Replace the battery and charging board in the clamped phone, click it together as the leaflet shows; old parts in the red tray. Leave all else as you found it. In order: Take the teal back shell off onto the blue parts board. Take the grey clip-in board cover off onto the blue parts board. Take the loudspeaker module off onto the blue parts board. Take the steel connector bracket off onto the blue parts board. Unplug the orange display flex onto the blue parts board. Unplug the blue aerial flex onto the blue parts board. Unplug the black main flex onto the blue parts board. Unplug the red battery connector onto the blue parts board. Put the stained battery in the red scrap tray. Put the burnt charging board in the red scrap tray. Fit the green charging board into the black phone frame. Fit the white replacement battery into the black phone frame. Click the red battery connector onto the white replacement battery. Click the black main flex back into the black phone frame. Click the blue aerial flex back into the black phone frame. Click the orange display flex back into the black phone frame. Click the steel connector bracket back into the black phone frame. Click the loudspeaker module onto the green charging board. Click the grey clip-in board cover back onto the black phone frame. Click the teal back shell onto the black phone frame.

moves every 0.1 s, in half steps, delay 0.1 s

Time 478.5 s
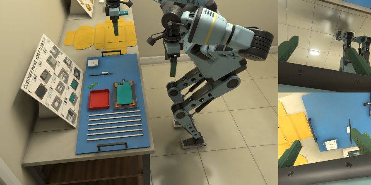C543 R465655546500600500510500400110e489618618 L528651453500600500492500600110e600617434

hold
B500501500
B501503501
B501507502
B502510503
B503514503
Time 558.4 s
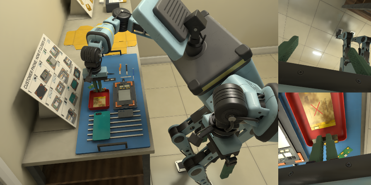C543 R443699472501600500400501491008e472640544 L547651344500600500474499597110e622617338

hold
R501516497
R501532496
R499534498500502500500
R500524500
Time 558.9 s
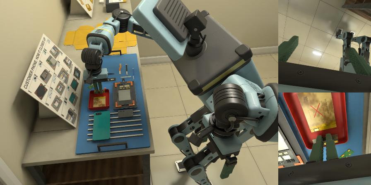C543 R443703472500600500400500491008e472642543 L548651344500600500474499597110e622617338

R500516500
R500510500
R500506500
hold
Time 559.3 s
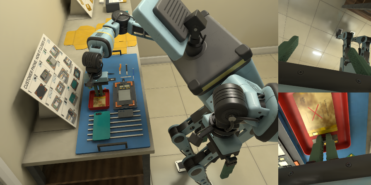C543 R443706472500600500400500491008e471644543 L548651344500600500474499597110e622617338

hold
R500500500
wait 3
R500500500500500500510
R500500500500500500507
hold
hold
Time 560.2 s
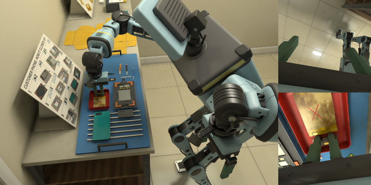C543 R443706472500600500400500491015e471644543 L547651344500600500474499597110e622617338

R500498500
R500492500
R500484500
R500476500
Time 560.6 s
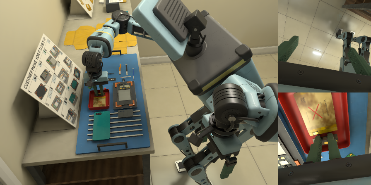C543 R443705472500600500400500491015e471643543 L547651344500600500474499597110e622617338

R498474501500504500500
R499478503500516500500
R497486505500532500500
R493490511500548500500
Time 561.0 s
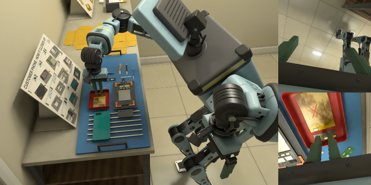C543 R443700472500600500400500500015e472641544 L547651344500600500474499597110e622617338

R490492516500560500500
R490492520500562500500e506490511
R487492523500562500500e508484512
R485494524500562500500
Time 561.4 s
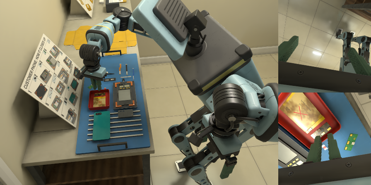C543 R441699476500600500409500542015e473640546 L547651344500600500474499597110e622617338

R483496527500564500500
R482498529500564500500
R483498531500562500500
R484500528503562501500
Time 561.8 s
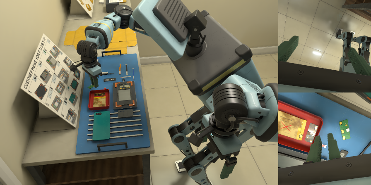C543 R437698482500600499439501580015e475638549 L547651344500600500474499597110e622617338

R483500527503562501500
R485502524500562500500
R487502523500562500500e508490510
R489502523500562500500
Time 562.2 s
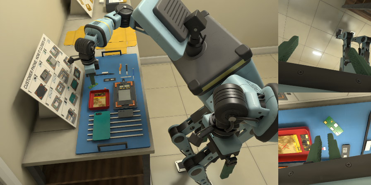C543 R434698487500600500482500598015e476638552 L547651344500600500474499597110e622617338

R490502520500562500500
R489504516500562500500
R490504514500564500500
R492506513500564500500
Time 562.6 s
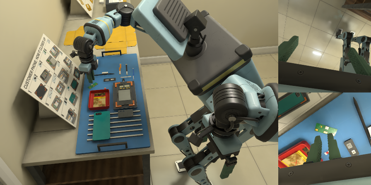C543 R431699492500600500529500596015e477637554 L547651344500600500474499597110e622617338

R495506510501558502500
R496506508501546502500
R497504505500534500500
R497504505500522500500e502492499
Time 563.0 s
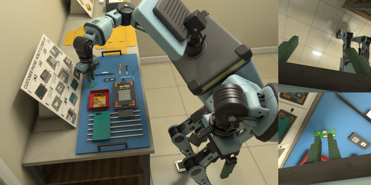C543 R430700494499600500564501577015e477637555 L547651344500600500474499597110e622617338

R499504503500512500500
hold
R500502500502502499500
hold
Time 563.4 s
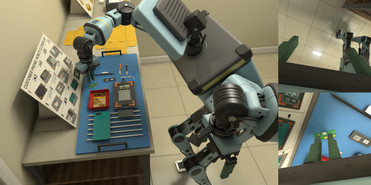C543 R430700494500600500570501571015e478636555 L547651344500600500474500597110e622617338

R500500500500500500500
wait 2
R499516498
R499530498500498500500
R499532498
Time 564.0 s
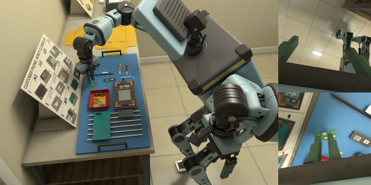C543 R430702494500600500571500571015e477637554 L548651344500600500474499597110e622617338

R500522500
R500516500
R500512500500500500485
hold
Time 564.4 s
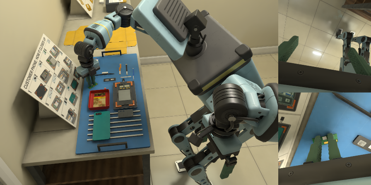C543 R430707494500600500570500571015e476639554 L547651344500600500474499597110e622617338

hold
hold
hold
R501494502
R501484502
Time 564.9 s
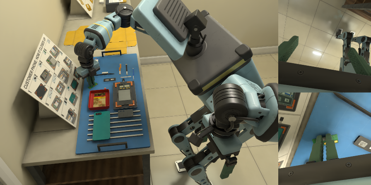C543 R429707494500600500570500571008e476640554 L548651344500600500474499597110e622617338

R500472500
R501466497500498500500
R508472493499486498500
R515482487499472498500
